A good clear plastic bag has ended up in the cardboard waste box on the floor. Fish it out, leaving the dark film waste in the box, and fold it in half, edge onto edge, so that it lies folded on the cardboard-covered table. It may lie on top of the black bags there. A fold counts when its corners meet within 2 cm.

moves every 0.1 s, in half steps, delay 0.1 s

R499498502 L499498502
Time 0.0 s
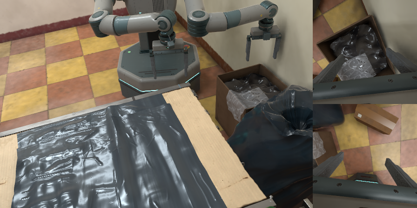C540 R495699536500600500400500500128e422646577 L614724594500600500600500500128e531657577

R499504502 L499504502
R499518502e503522499 L499518502e500522500
R499536502e503540499 L499534502e500540500
R499550502e503556499 L499548502e500554500
R497550501e503556499 L500548500e500554500
R499536502e502544501 L500536500e500544500
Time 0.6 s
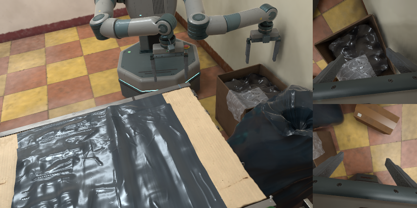C540 R495705536500600500400500500128e422653577 L614730594500600500600500500128e531664577

R499520502
hold
L499500502
hold
hold
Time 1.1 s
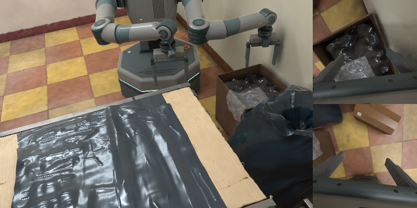C540 R495709536500600500400500500128e422656577 L614734594500600500600500500128e531667577

hold
R492492495497500498500 L493494484503514492495
R482482487495500497500 L486492465505530484488
R468470475492500495500 L479488447507548474500
R458462466488498493500 L475486435509558468493
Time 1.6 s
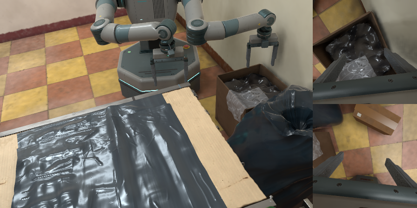C540 R493708535501600499400501500128e419655577 L613733590505600502599495491116e524669578

R445450456485498490500 L472484428510564466500
R438444452483498489500 L472484428511562467500
R452456463486498491500 L479488447509544475500e431554527
R472474480 L489492469504524486500e468574525
Le501588522
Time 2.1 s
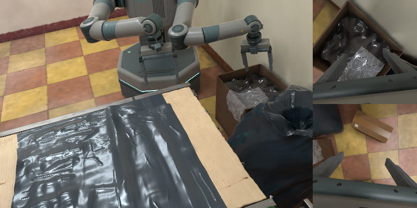C540 R483699526507599489400507499128e408652577 L608731578527596503585478453109e507678583

Le518590521
Le526592523
Le532590525
Le535588527
Le541586528
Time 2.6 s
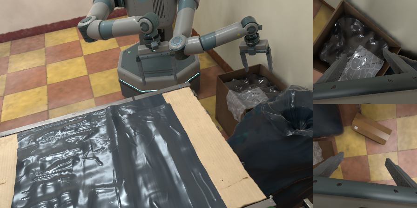C540 R483698526507599488400507498128e407651577 L608731577528596502584477451109e511696587

R490490494497500498500 L497498493502508497494e530578531
R470472476492500495500 L487494473511526486500
R447452457484500492500 L476490452518544476488
R433438446480500490500 L467488436525556468500
R426432441477498488500 L465488431527560468493e450546542
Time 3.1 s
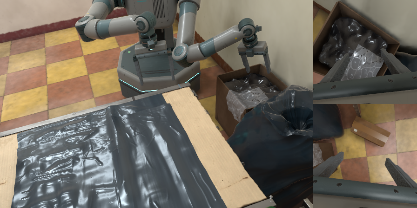C540 R477694521510598483400510498128e401649578 L606730572536593504574474438096e510708594

R426430441478498486500 L464488433530560467500e472562548
R425430439478498486500 L462488436533560466493e492576554
R427430440480498487500 L459492441539558465500e508582559
R427430440479498489500 L456494446540554466493e514576556
R426430441479498489500 L454496450543552466500e519568552
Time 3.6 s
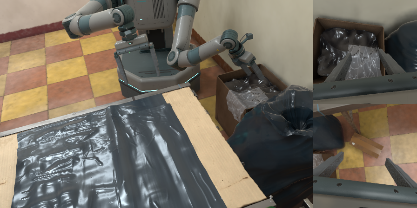C540 R463681509519593469402518495128e387645581 L599728559559581505535480409075e508722604

R424430440477498488500 L454498452545550467493e527562548
R424430440477498488500 L452500456547548466500e520550543
R424430440477498488500 L449504461551546468493e509540539
R427428440477500488500 L448506467554542468500
R427428440477500488500 L446508469555540469494
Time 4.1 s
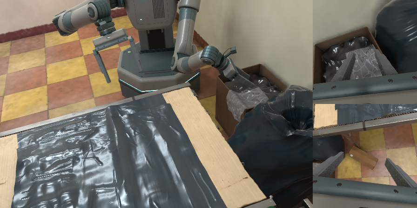C540 R447667497527586456404525489128e376643585 L589728549578563505500509400061e510732613

R426428441477500488500 L445508470556538467500
R426430441477498488500 L445512475558534468495e506526528
R426428441477498488500 L445518482561530467500e512526526
R428428442477498488500 L448524489562526468496
R428426442477498488500 L448530493564524467500
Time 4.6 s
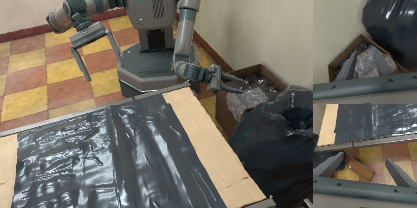C540 R432653484535575444407532484128e371641587 L577731544591540506484550415046e510737618

R428430445480500487500 L451532495565522468496
R437436451481500488500 L453534496565518468500
R447446457484500492500 L460536500567514469500
R461458468487500494500 L468540506567510469500
R472470477490500496500 L476544511567506469500
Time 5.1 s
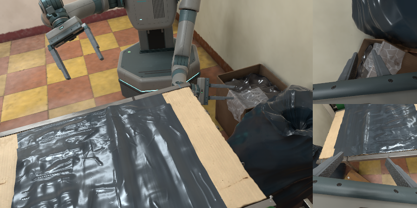C540 R419640474541564435409537479128e370638588 L568738543599515506490586449042e510740623

L483546515568504467500e520512510
R493490496 L486544515564502470500e521510508
L490538512555502473500
L492528509541500481500
L497516505524500489500
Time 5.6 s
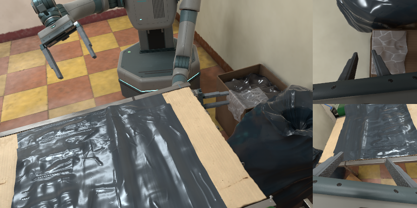C540 R416638471542562433410537477128e370637588 L564746545599491505510599491042e513742625

hold
hold
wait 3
R503496502
R505494503 L501498503
hold
